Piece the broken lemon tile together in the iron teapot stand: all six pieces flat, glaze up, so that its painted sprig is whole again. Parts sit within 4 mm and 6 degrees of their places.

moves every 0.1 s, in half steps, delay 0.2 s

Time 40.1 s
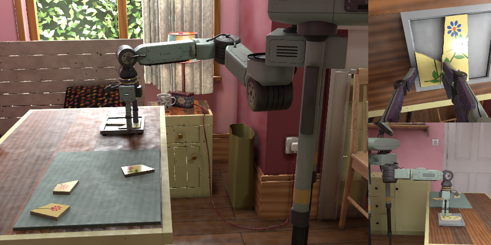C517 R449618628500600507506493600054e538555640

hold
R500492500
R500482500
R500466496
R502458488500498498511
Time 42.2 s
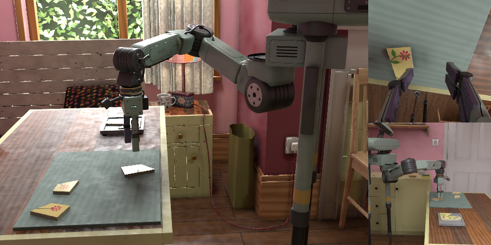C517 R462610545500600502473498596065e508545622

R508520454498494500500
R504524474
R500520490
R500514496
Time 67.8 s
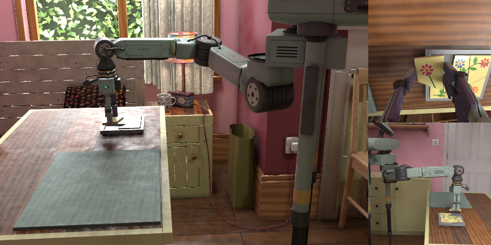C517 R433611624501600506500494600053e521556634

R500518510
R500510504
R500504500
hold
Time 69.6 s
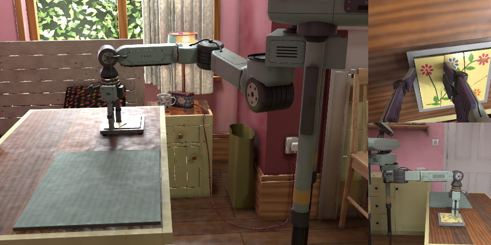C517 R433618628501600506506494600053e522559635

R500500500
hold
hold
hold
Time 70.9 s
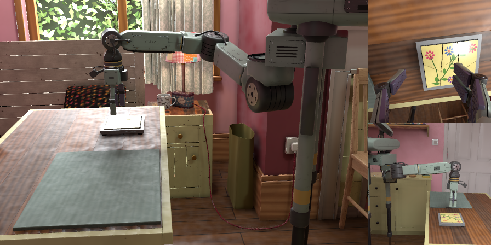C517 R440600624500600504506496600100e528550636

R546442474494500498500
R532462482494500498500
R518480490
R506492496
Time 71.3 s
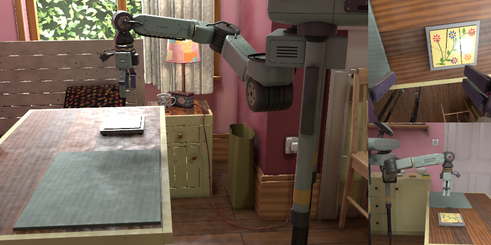C517 R450587618500600501506499600120e536544636

hold
hold
hold
hold
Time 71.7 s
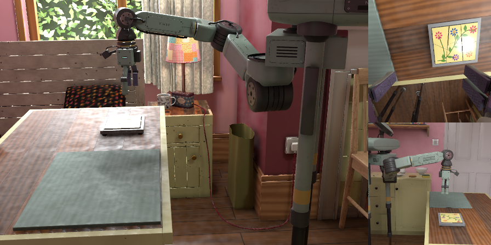C517 R450586617500600500506500600120e537543636

hold
hold
hold
hold
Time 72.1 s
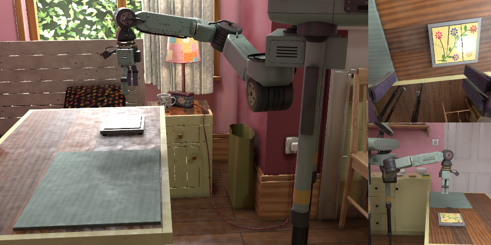C517 R450586617500600500506500600120e537543636

hold
hold
hold
hold
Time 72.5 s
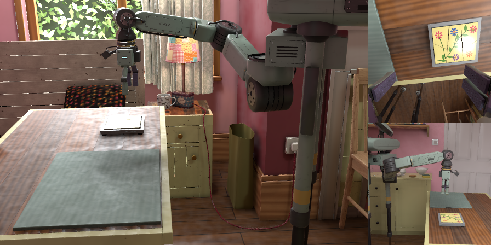C517 R450586618500600500506500600120e537543636

done
